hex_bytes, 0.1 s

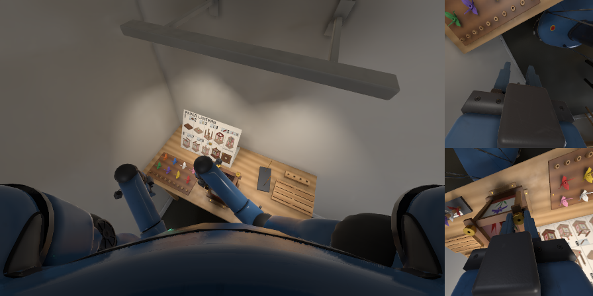R -75 753 256, 0 100 0, -84 1 54, 23. L -362 747 219, 0 100 0, 50 1 -87, 36. Base. Camera 964, 0 84 54, 100 0 0

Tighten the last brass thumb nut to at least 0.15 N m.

8008008007F87F9A7BFEC8008008008008008009E4800800800
